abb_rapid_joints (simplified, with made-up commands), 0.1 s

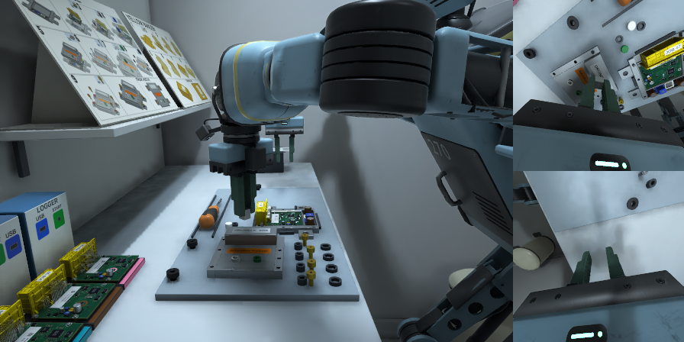R joints 144 62 -114 117 -82 83 -39, 452 -312 94, 0 -1 -100, 100 2 0, 28. L joints 131 32 -99 97 98 -85 22, 526 139 94, 0 0 -100, -67 -74 0, 14. Torso joints 362. Base. Camera 451 759 308, 8 -97 -23, -100 -7 -4
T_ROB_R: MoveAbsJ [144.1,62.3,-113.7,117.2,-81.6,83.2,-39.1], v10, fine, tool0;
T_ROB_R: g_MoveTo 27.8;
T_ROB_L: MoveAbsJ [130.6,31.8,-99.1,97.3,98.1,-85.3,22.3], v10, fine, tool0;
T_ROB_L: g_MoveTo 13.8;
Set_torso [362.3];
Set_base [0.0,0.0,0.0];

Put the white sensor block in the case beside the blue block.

T_ROB_R: MoveAbsJ [144.0,62.3,-113.7,117.2,-81.6,83.2,-39.1], v10, fine, tool0;
T_ROB_L: MoveAbsJ [130.1,28.7,-97.5,102.6,97.8,-85.5,18.4], v300, fine, tool0;
T_ROB_L: g_MoveTo 0.2;
Set_base [-0.1,0.1,0.0];
